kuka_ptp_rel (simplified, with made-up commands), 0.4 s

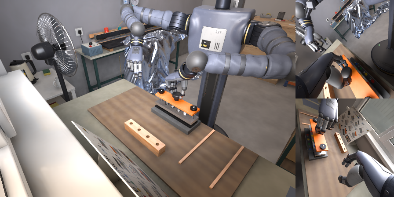R joints 123 75 -123 131 77 -50 31, 443 -237 181, 0 1 -100, 87 50 1, 36, tips 15 21 125, 24 72 125, 6 72 125, -10 40 66, -22 40 59. L joints 87 26 -88 93 117 -67 -55, 460 -9 156, 0 0 -100, 42 91 0, 35, tips 16 -21 124, 24 -71 125, 6 -71 125, -10 -41 62, -21 -40 56. Torso joints 643. Base. Camera 1083 280 596, -67 -48 -57, -58 81 -1

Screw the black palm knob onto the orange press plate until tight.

R: PTP_REL {A1 -0.19, A2 -0.10, A3 -0.11, A4 0.25, A5 -0.60, A6 0.11, A7 0.53}
R: GRIP(36.0)
L: PTP_REL {A1 -0.96, A2 -10.33, A3 1.63, A4 -13.80, A5 4.07, A6 -22.08, A7 -31.10}
L: GRIP(20.3)
L: SET_thumb({thumb_x 0.0, thumb_y -4.9, thumb_z -0.5})
L: SET_index({index_x -0.6, index_y 1.0, index_z 0.5})
L: SET_middle({middle_x -0.1, middle_y 1.6, middle_z 0.4})
L: SET_ring({ring_x 0.0, ring_y 0.1, ring_z -1.2})
L: SET_little({little_x -0.5, little_y 0.0, little_z -1.6})
SET_torso({t1 2.2})
